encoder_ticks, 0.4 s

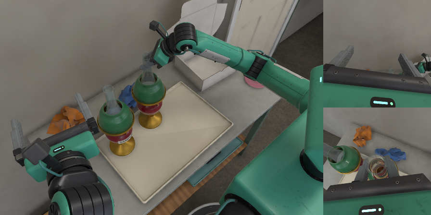R joints 64 21 -48 102 -131 85 24, 683 -17 398, 56 41 -73, 59 -81 0, 38. L joints 43 66 20 138 -111 80 35, 452 377 690, 98 -19 -7, -19 -98 2, 110. Torso joints 802. Base. Camera 103 391 1101, 44 -37 -82, -64 -77 1
2781,2286,1498,3208,559,3010,2324,38,2534,2804,2274,3618,782,2957,2450,110,802,0,0,2048

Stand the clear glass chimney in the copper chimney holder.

2763,2291,1491,3211,547,2994,2323,33,2534,2804,2275,3618,782,2957,2449,110,802,0,0,2048
